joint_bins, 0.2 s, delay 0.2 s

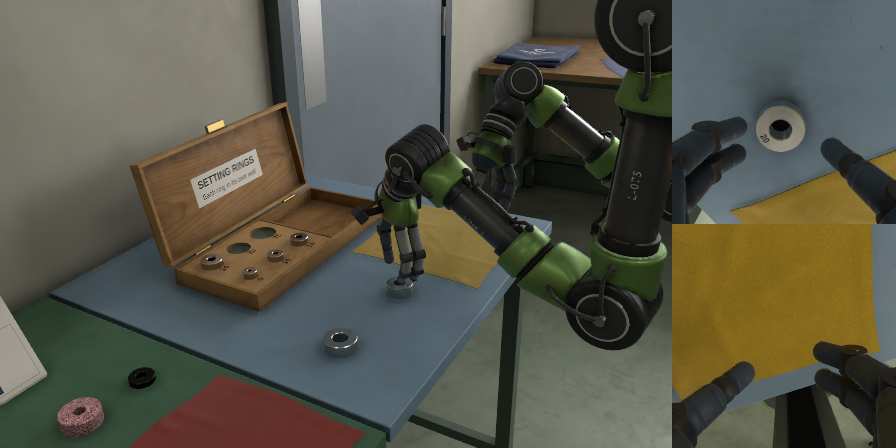R joints -13 -6 134 36 -103 134, 384 -87 83, 0 0 -100, -26 -97 0, 44, tips 0 -31 145, 12 30 147, -12 31 147. L joints -5 -4 127 18 -86 155, 457 150 55, 0 0 -100, 82 -57 0, 56, tips 0 37 146, 12 -36 147, -12 -36 147. Torso joints 582. Base. Camera -41 1047 625, 52 -74 -43, -83 -55 -6

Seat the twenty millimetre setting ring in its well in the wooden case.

128 128 128 128 128 128 89 128 128 128 128 128 128 128 128 128 128 128 128 128 128 128 114 128 128 128 128 128 128 128 128 128 128 128 128 128
